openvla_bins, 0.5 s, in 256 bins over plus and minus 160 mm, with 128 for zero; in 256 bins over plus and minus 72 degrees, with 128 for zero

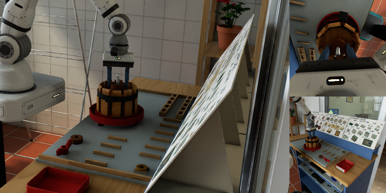R -100 -46 1459, -5 94 33, -100 -6 1, 51. Base. Camera 604, 6 -94 -33

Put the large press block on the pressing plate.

128 129 128 128 128 128 155 128 128 128
